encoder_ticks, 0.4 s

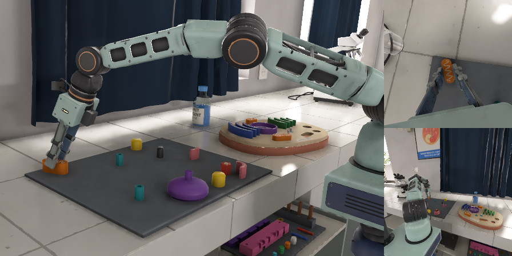R joints -46 67 -31 45 30 50 -1, 692 437 46, 37 17 -91, 42 -91 0, 27. Torso joints 437. Base. Camera -204 952 400, 63 -73 -25, -75 -66 5
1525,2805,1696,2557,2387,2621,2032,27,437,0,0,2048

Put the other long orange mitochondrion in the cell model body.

1513,2751,1687,2608,2378,2628,2039,17,437,0,0,2048
